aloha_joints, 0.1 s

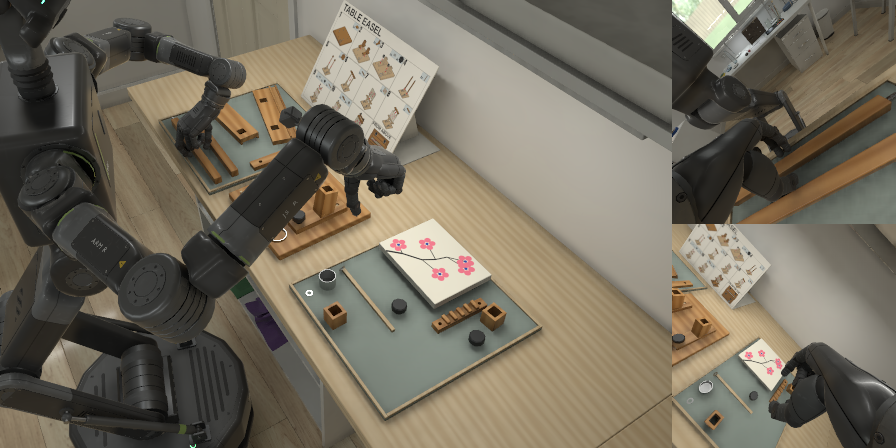R joints 106 64 -78 89 99 -79 -3, 504 -340 1192, 0 1 -100, 87 50 1, 26, tips 15 18 124, 15 75 126, 6 44 74, -10 40 66, -21 39 60. L joints 51 63 -63 116 105 -105 -112, 253 278 902, -1 0 -100, 97 26 -1, 32, tips 15 -23 124, 23 -71 125, 6 -70 126, -10 -40 66, -21 -39 59. Torso joints 328. Base. Camera 237 -1059 1887, 20 68 -70, 96 -28 0
[0.884, 1.099, -1.098, 2.025, 1.827, -1.825, -1.955, 0.34, 0.015, -0.023, 0.124, 0.023, -0.071, 0.125, 0.006, -0.070, 0.126, -0.010, -0.040, 0.066, -0.021, -0.039, 0.059, 1.848, 1.123, -1.355, 1.549, 1.722, -1.370, -0.049, 0.27, 0.015, 0.018, 0.124, 0.015, 0.075, 0.126, 0.006, 0.044, 0.074, -0.010, 0.040, 0.066, -0.021, 0.039, 0.060, 0.328, 0.000, 0.000, 0.000]

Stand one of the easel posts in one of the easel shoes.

[0.873, 1.097, -1.103, 2.019, 1.815, -1.816, -1.964, 0.34, 0.015, -0.023, 0.125, 0.023, -0.071, 0.125, 0.006, -0.070, 0.126, -0.010, -0.040, 0.065, -0.021, -0.039, 0.059, 1.848, 1.123, -1.355, 1.549, 1.722, -1.370, -0.049, 0.27, 0.015, 0.018, 0.124, 0.015, 0.075, 0.126, 0.007, 0.044, 0.074, -0.010, 0.040, 0.066, -0.021, 0.039, 0.060, 0.328, 0.000, 0.000, 0.000]
